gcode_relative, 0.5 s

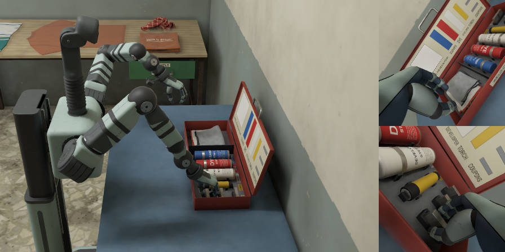R 523 -99 33, 1 -3 -100, 100 6 1, 18, tips 12 22 104, 18 53 105, 3 52 106, -11 53 101. L 425 299 225, 9 -2 -100, -98 17 -9, 23, tips 13 -21 104, 18 -57 105, 3 -57 105, -11 -57 103. Base. Camera 316 -1406 1132, 8 85 -52, 100 -8 3

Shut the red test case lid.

T1 G91 G1 X-0.9 Y0.2 Z25.8 A0.0 B0.0 C0.0 S19.4
T1 M100 (middle) 1.0 1.2 0.0
T1 M100 (ring) 0.0 0.0 1.0
